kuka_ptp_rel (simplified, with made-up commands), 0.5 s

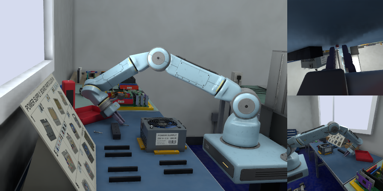R joints 24 62 13 63 -50 125 -34, 564 -149 18, -67 26 -70, -36 -93 0, 17. Torso joints 458. Base. Camera 693 1067 411, -18 -96 -21, -98 17 6

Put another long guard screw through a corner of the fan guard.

PTP_REL {A1 0.15, A2 0.15, A3 -0.11, A4 -0.22, A5 -0.19, A6 0.12, A7 -0.32}
GRIP(7.8)
